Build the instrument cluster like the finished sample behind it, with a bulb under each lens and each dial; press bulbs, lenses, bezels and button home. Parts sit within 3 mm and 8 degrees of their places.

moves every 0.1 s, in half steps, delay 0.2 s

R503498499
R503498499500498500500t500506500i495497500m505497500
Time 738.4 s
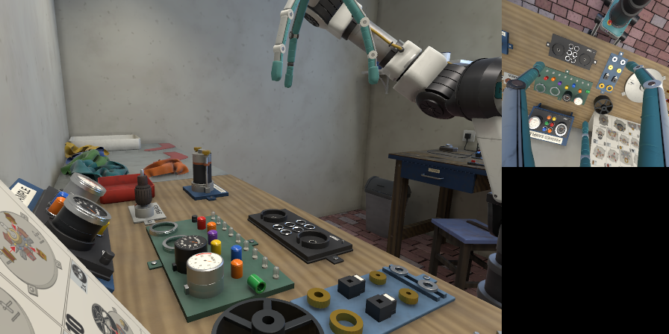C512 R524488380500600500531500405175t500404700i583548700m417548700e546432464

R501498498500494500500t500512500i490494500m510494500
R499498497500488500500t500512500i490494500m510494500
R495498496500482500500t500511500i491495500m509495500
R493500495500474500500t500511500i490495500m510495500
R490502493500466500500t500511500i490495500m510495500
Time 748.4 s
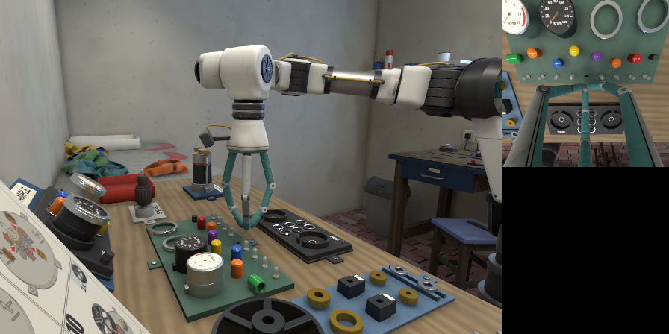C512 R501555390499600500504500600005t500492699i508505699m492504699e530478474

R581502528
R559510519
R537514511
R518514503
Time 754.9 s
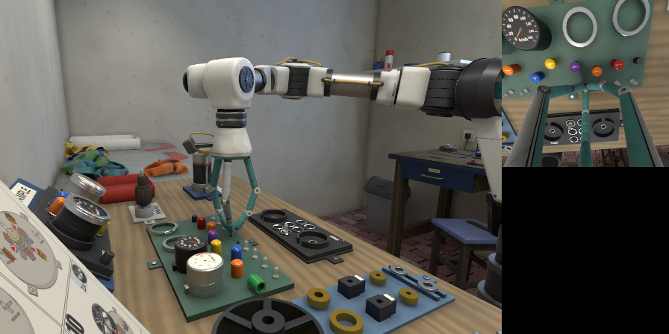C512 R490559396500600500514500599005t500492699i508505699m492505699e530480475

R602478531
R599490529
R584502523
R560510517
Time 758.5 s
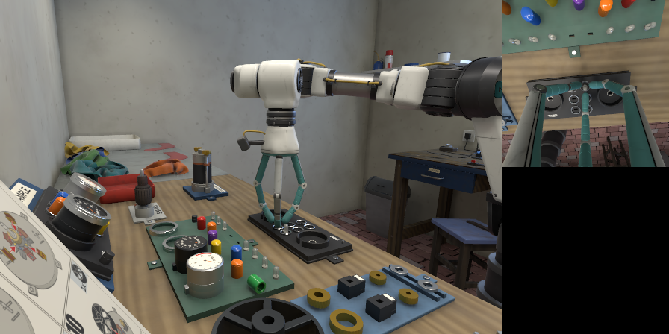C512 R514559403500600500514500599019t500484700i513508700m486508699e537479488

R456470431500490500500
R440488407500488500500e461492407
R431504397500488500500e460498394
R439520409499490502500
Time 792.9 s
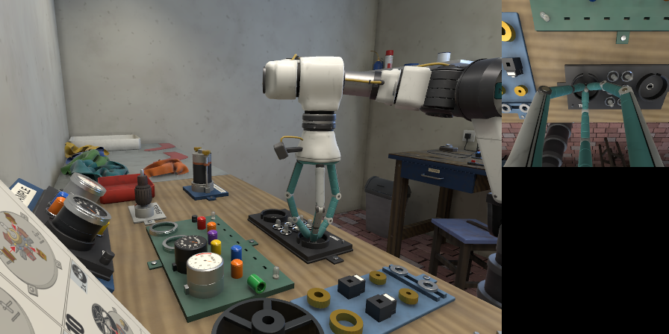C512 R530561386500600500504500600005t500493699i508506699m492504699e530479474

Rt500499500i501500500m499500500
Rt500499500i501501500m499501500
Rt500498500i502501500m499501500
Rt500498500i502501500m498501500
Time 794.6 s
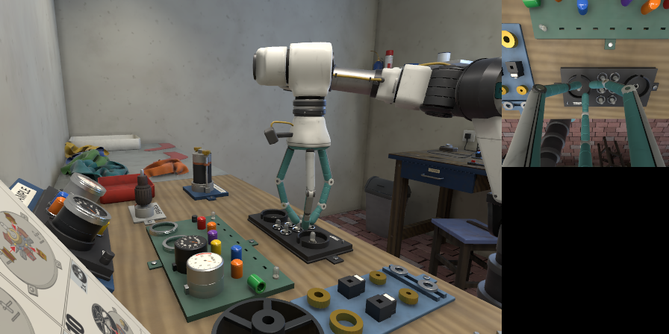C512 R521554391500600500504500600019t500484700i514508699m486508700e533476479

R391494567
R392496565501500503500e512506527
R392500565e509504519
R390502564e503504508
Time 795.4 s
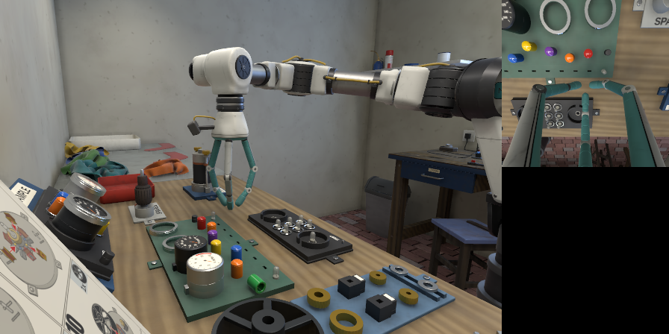C512 R483554415500600500504500600019t500484700i514508699m486508700e536479487

R479542513
R494532504
R503520499
R503512497
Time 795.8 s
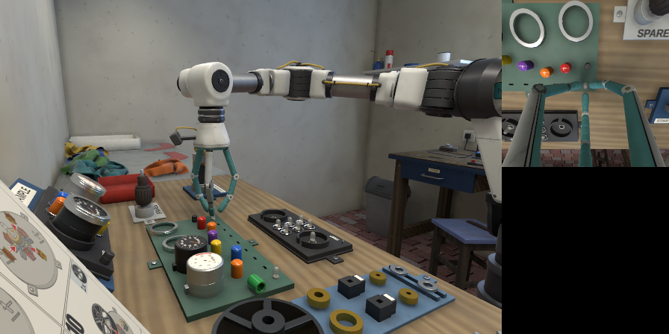C512 R476561419500600500504500600019t500484700i514508699m486508700e535482486

R503506497
hold
hold
hold
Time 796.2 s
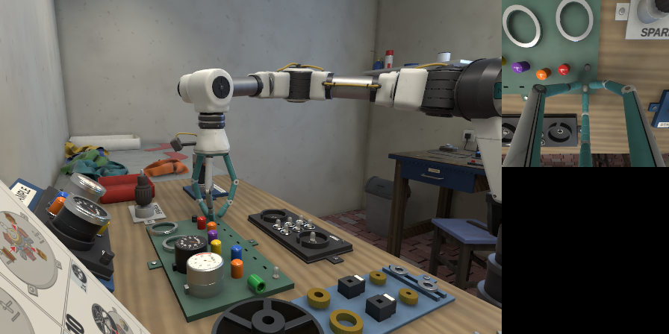C512 R476563418500600500504500600019t500484700i514508699m486508700e535483486

Rt500505500i496498500m505497500
hold
Rt500505500i496498500m505497500
Rt500505500i496498500m505497500
Rt500505500i496498500m505497500
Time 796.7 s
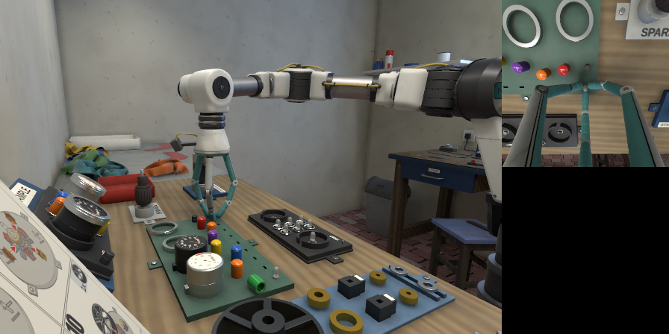C512 R476563418500600500504500600010t500489700i510506699m490506700e535483486

Rt500501500i499500500m502499500
Rt500504498i494496498m506496497
Rt500508496i489493495m512493494
Rt500512495i486491493m515491493
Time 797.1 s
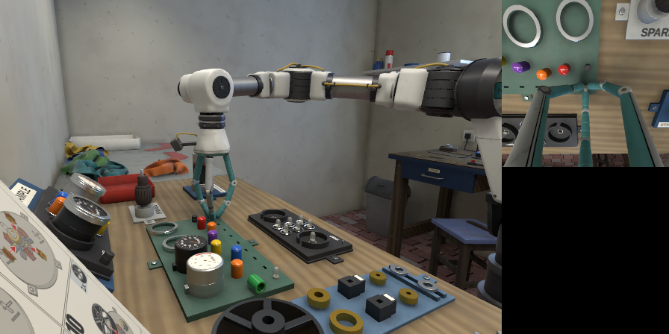C512 R476563418500600500504500600007t500490700i509506700m492505700e535483486

Rt500511496m514492494
R503494499i486493494
R503486499
R507476499
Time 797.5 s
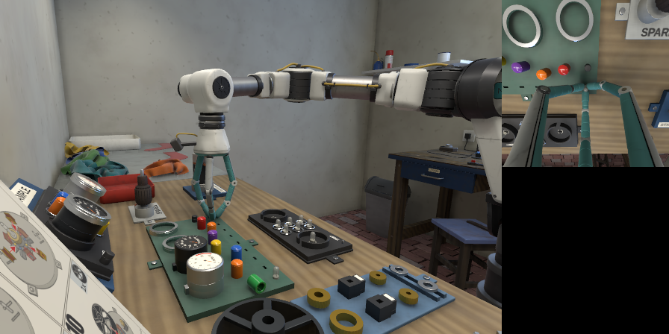C512 R477563418500600500504500600005t500492699i509505699m493504700e535483486

R513466499
R535462500
R565464500
R593470501e527486544
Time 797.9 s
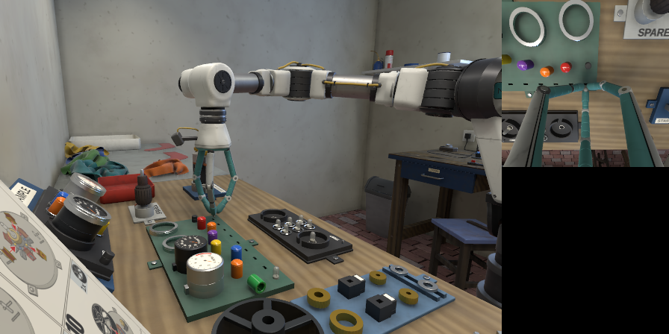C512 R478558418499600500504500600005t500492699i508505699m493504700e536481487

R607476500e530490547
R611484500e532492548
R611492500
R604500501
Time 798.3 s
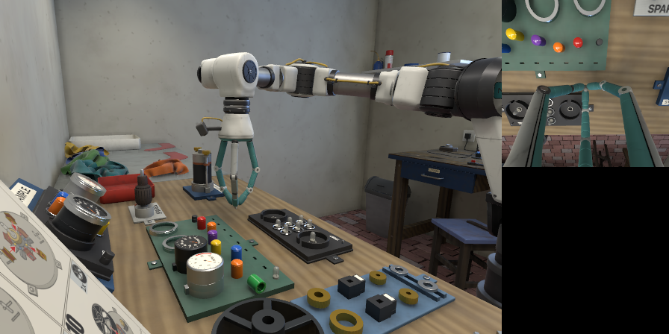C512 R495554418499600500504500600005t500492699i508505699m493504700e541479495

R589506501
R564510499
R540514498
R520514498
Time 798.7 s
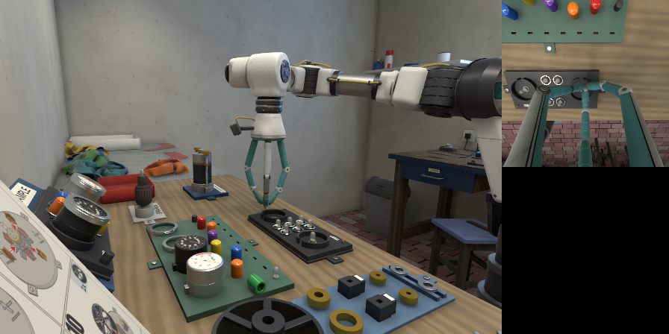C512 R510555419499600500504500600005t500492699i508505699m493504700e545479501

R509512499
hold
R503502499
hold
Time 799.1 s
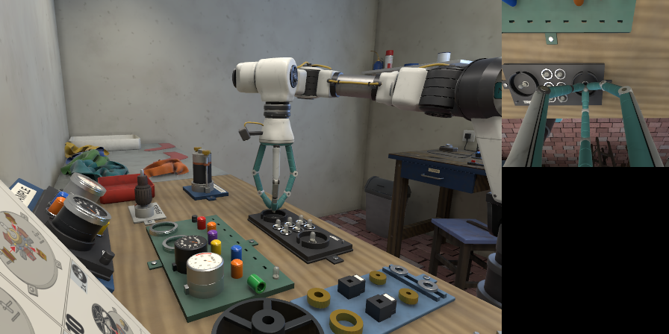C512 R513557419500600500504500600005t500492699i508505699m493504700e545480501

hold
R503506499
R503514499
R503518499
R501516498
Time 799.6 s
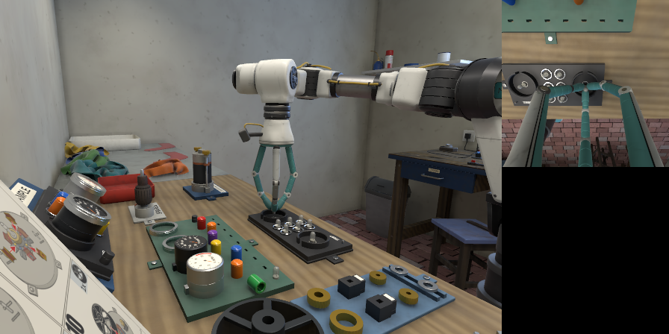C512 R513558419500600500504500600005t500492699i508505699m493504700e545481501

hold
R503506497
hold
hold
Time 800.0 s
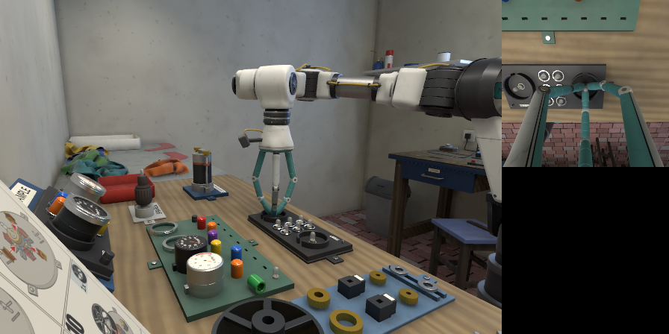C512 R513561418500600500504500600005t500492699i508505699m493504700e545482501

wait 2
Rt500505498i493496497m507496497
Rt500499500i499500500m500500501
Ri501500500m499500500
Rt500498500i501501500m499501500
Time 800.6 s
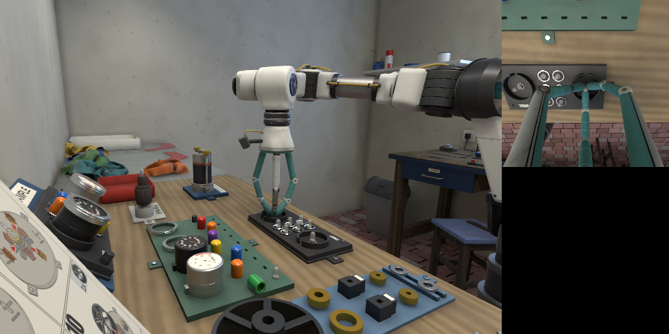C512 R513561418500600500504500600006t500491699i509505699m492505700e545482501

Rt500498500i502501500m499501499
Rt500497500i502501500m498501500
Rt500496500i504502500m495503500
Ri503501500
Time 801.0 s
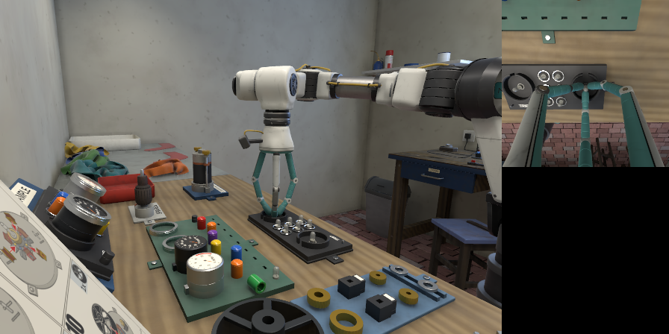C512 R513561418500600500504500600010t500489699i511506699m491506700e545482501

Rt500498500i502501500
Rt500499500
R503492499
R503484499
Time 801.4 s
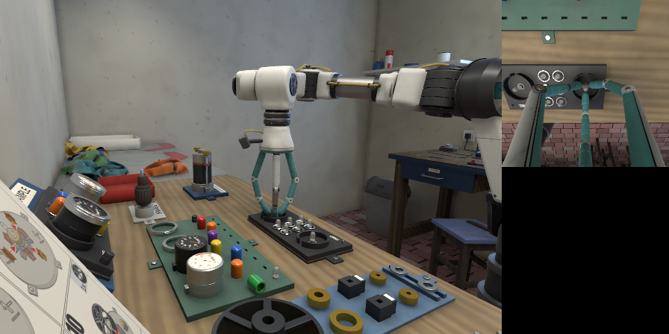C512 R513561418500600500504500600019t500485699i514508700m486508700e545482501

R503476499
R503476499
R503482499
hold
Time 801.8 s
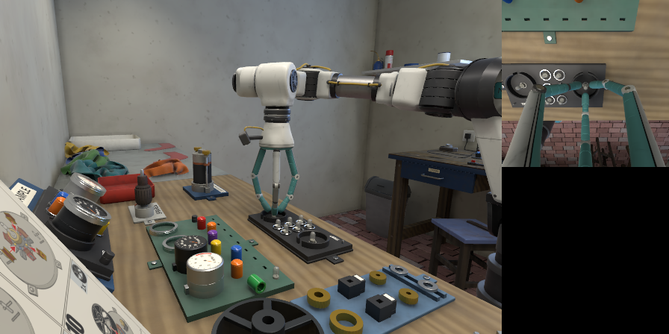C512 R513558418500600500504500600019t500485699i514508700m486508700e545481501

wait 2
Rt500502500i498499500m503498499
Rt500504500i496498500m505497499
Rm505497500
Rt500504500i496498500m504498500
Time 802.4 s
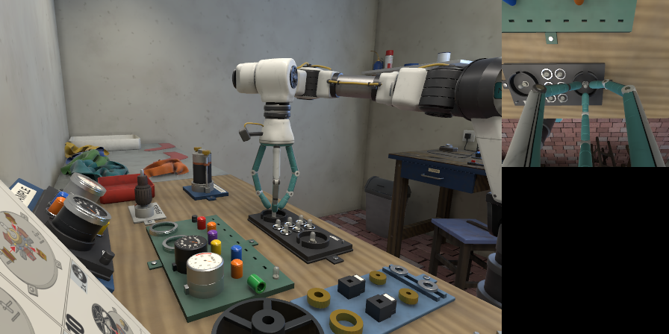C512 R513557418500600500504500600017t500486699i513507699m487508700e545481501

Rt500504500i496497500m504498500
Rt500504500i496497500m504497500
Rt500504500i496497500m504497500
Rt500504500i495498500m504497500
